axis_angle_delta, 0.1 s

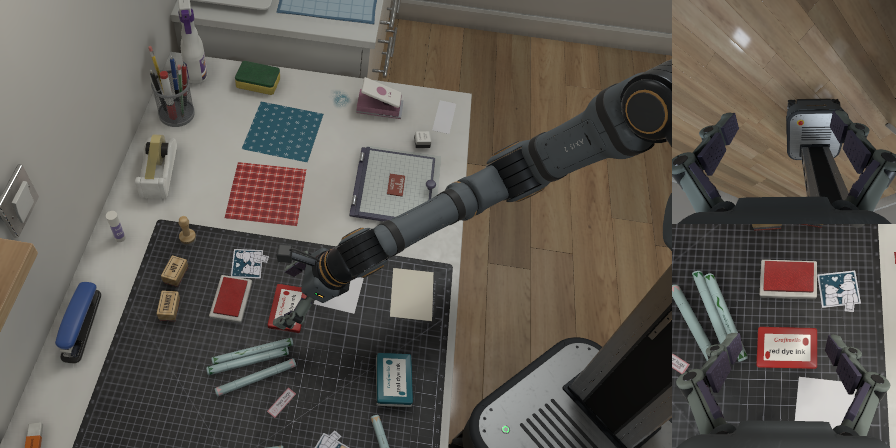R 551 -473 60, 41 -40 -82, -70 -71 -1, 98. L 532 216 38, 0 0 -100, 0 -100 0, 106. Camera 871 55 1192, -36 -44 -82, -81 59 4

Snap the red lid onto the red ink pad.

right position: -0.1 -0.2 -1.2
left position: 0.0 0.0 0.0
